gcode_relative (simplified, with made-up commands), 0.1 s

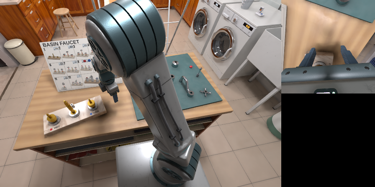R 430 209 105, 1 0 -100, -91 -42 -1, 68. Base. Camera -4 137 681, 58 -11 -80, -19 -98 0

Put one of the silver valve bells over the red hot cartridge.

G91 G1 X1.1 Y-16.4 Z0.3 A-0.1 B0.0 C3.4 S67.5
